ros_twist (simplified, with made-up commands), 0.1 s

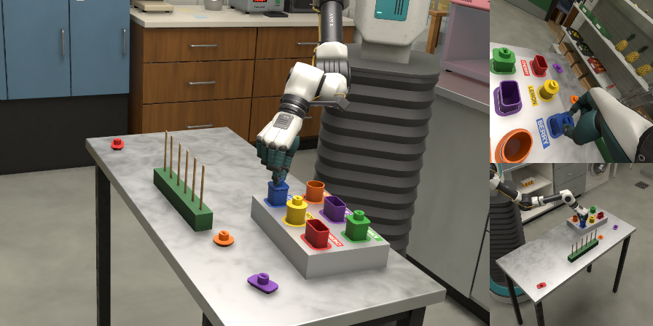R 644 -176 111, 4 -3 -100, 97 -25 5, 8, tips 16 31 124, 16 62 125, 7 45 63, -10 43 56, -22 42 51. Base. Camera 1926 19 641, -91 -19 -36, -24 97 7

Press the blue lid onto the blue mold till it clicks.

twist: {linear: {x: -0.001, y: -0.002, z: -0.008}, angular: {x: 0.00, y: 0.00, z: 0.00}}
gripper: {position: 0.000}
thumb: {thumb_x: 0.010, thumb_y: -0.004, thumb_z: 0.000}
index: {index_x: 0.000, index_y: 0.000, index_z: 0.000}
middle: {middle_x: 0.000, middle_y: 0.000, middle_z: 0.000}
ring: {ring_x: 0.000, ring_y: 0.000, ring_z: 0.000}
little: {little_x: 0.000, little_y: 0.000, little_z: 0.000}
cmd_vel: {linear: {x: 0.000, y: 0.000}, angular: {z: 0.00}}
